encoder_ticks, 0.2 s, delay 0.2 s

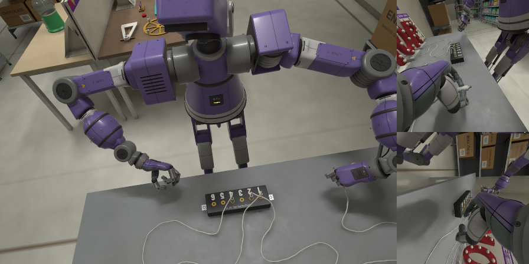R joints -63 83 26 127 -5 13 -17, 289 -234 91, 74 19 -65, -25 97 -1, 12, tips 17 28 106, 17 66 108, 7 44 75, -10 40 66. L joints 78 71 -86 75 128 -80 -83, 336 373 93, -40 -5 -92, -14 99 1, 1, tips 18 -34 106, 19 -57 107, 7 -44 64, -10 -42 57. Torso joints 489. Base. Camera 736 -30 941, -64 -6 -77, 9 98 -15
1334,2992,2343,3493,1986,2200,1853,12,17,28,106,17,66,108,7,44,75,-10,40,66,2933,2860,1070,2907,3502,1133,1108,1,18,-34,106,19,-57,107,7,-44,64,-10,-42,57,489,0,0,2048

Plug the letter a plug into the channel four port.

1334,2992,2343,3492,1986,2200,1853,12,17,28,107,18,66,108,7,44,75,-10,40,66,2953,2917,1112,3183,3383,1374,1279,0,19,-40,103,20,-50,104,7,-44,63,-10,-43,57,489,0,0,2048
